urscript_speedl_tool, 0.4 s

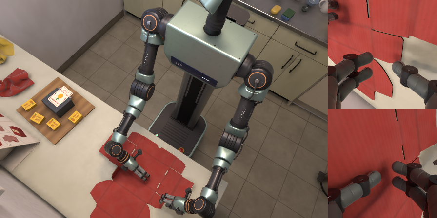R -5 1223 204, 64 65 -41, 43 -74 -52, 14, tips 0 -10 142, 12 20 147, -12 20 147. L 100 1183 69, -60 79 13, 65 58 -49, 25, tips 0 22 146, 12 -21 147, -12 -21 147. Base. Camera 1244, 7 90 43, 100 -8 0

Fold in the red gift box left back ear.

speedl(in_tool([0.001, -0.001, 0.000, 0.00, 0.00, 0.00]), a=5) # right
rq_move(144) # right
set_thumb([0.000, -0.024, -0.001]) # right
set_index([0.000, 0.000, 0.000]) # right
set_middle([0.000, 0.000, 0.000]) # right
speedl(in_tool([0.000, 0.002, 0.004, 0.00, 0.00, 0.00]), a=5) # left
rq_move(204) # left
set_thumb([0.000, 0.000, 0.000]) # left
set_index([0.000, 0.000, 0.000]) # left
set_middle([0.000, 0.000, 0.000]) # left
set_base([0.000, 0.000, 0.000])
